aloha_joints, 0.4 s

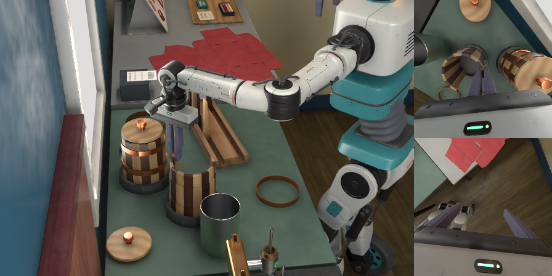R joints -17 130 24 114 -54 77 -145, 381 -318 321, 0 0 -100, 0 -100 0, 128. L joints 89 93 -91 86 90 -88 89, 346 609 176, 0 0 -100, 99 11 0, 7. Torso joints 380. Base. Camera -516 1555 1130, 51 -64 -57, -78 -62 0
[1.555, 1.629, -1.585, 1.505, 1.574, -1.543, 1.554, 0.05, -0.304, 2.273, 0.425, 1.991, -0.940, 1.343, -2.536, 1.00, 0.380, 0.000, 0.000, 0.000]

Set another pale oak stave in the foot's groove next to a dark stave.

[1.532, 1.628, -1.602, 1.502, 1.578, -1.502, 1.552, 0.00, -0.303, 2.273, 0.425, 1.991, -0.940, 1.343, -2.536, 1.00, 0.380, 0.000, 0.000, 0.000]
